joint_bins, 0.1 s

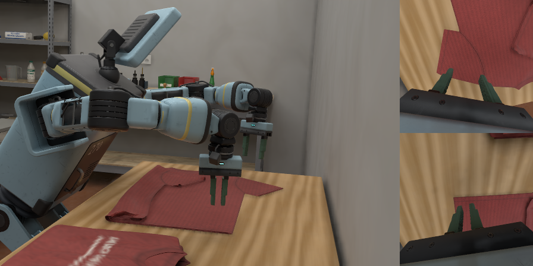R joints 140 48 -111 93 -78 82 -58, 554 -294 93, 0 0 -100, -98 -18 0, 16. L joints 128 36 -92 75 101 -92 -81, 609 236 120, -5 -11 -99, -87 49 -1, 60. Torso joints 341. Base. Camera 717 -1615 492, -16 97 -16, 98 17 5

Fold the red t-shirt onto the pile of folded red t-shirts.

128 128 128 128 128 128 128 37 132 126 122 126 127 129 124 139 128 128 128 128
